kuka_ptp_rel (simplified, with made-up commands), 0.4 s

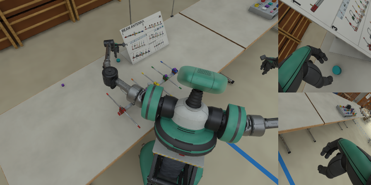R joints 121 77 -84 97 83 -75 20, 580 -406 238, 0 -1 -100, 100 -1 0, 27, tips 15 26 124, 24 68 125, 6 68 125, -10 40 66, -22 39 60. L joints 108 75 -96 55 98 -51 -7, 591 648 85, 0 -1 -100, -97 -26 1, 46, tips 15 -16 125, 24 -77 125, 6 -77 125, -10 -40 66, -21 -39 59. Torso joints 136. Base. Camera -460 84 1157, 55 20 -81, 31 -95 -2

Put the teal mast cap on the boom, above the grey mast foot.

R: GRIP(26.6)
L: PTP_REL {A1 -0.86, A2 -0.40, A3 -0.04, A4 -0.28, A5 0.34, A6 0.83, A7 0.04}
L: GRIP(46.0)
